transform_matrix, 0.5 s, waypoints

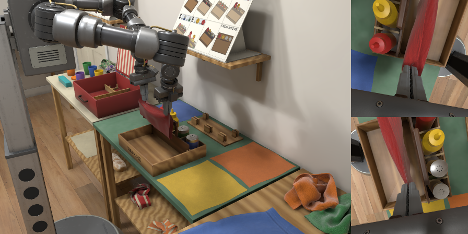R 466 -202 209, -3 20 -98, 99 14 0, 2. L 437 -16 209, 1 -8 -100, -99 -15 0, 2. Base. Camera -45 -1450 842, 36 82 -44, 91 -42 -3
right matrix: -0.137 0.990 -0.028 0.466 0.969 0.140 0.202 -0.202 0.203 0.001 -0.979 0.209; gripper: 0.002
left matrix: 0.147 -0.989 0.010 0.437 -0.986 -0.147 -0.083 -0.016 0.083 0.002 -0.997 0.209; gripper: 0.002
base: 0.000 0.000 0.000

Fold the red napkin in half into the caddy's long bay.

right matrix: -0.136 0.990 -0.027 0.478 0.970 0.139 0.198 -0.241 0.200 0.001 -0.980 0.181; gripper: 0.001
left matrix: 0.147 -0.989 0.013 0.449 -0.986 -0.147 -0.082 -0.054 0.083 -0.001 -0.997 0.180; gripper: 0.001
